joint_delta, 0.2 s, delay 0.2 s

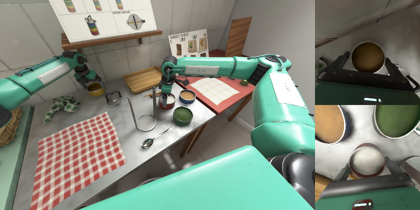R joints 96 47 -97 110 -87 86 4, 553 -214 48, 1 0 -100, -85 53 -1, 103. L joints 91 25 -91 57 89 -79 15, 807 208 48, 17 -5 -98, -29 -96 0, 110. Torso joints 492. Base. Camera 132 -24 483, 65 -21 -73, -30 -95 0

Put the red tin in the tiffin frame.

R501501500502499500501487 L495419494350529406427480 B500500500
